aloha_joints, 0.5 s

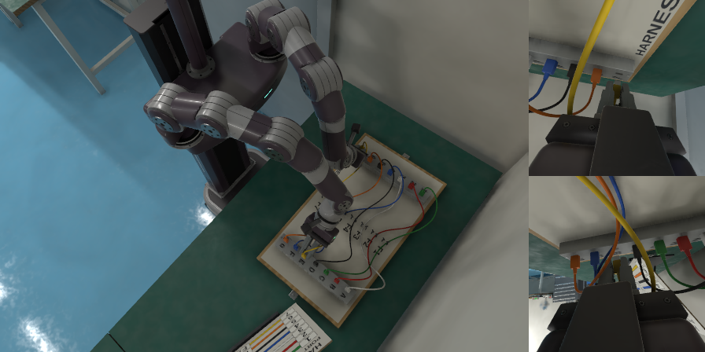R joints -17 73 12 67 131 -54 146, 514 -193 85, 0 -64 -77, 100 0 0, 15. L joints -21 60 26 81 122 -47 165, 433 192 83, 2 66 -75, -100 0 -2, 15. Torso joints 829. Base. Camera 713 -429 1305, -35 26 -90, 75 66 -10
[-0.371, 1.049, 0.451, 1.410, 2.132, -0.819, 2.883, 0.16, -0.299, 1.269, 0.212, 1.165, 2.281, -0.943, 2.547, 0.16, 0.829, 0.000, 0.000, 0.000]

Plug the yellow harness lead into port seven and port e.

[-0.382, 1.082, 0.439, 1.380, 2.162, -0.821, 2.872, 0.00, -0.317, 1.302, 0.209, 1.134, 2.282, -0.948, 2.574, 0.00, 0.829, 0.000, 0.000, 0.000]
